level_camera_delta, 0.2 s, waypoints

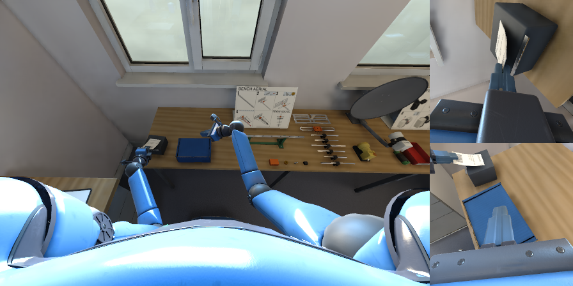R -68 667 502, -77 57 28, 34 0 94, 0. L -414 753 456, -15 51 85, -8 85 -52, 0. Base. Camera 873, 0 84 55, 100 0 0

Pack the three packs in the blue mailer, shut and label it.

R499500499500500500500 L530420490499499500499 B500500500
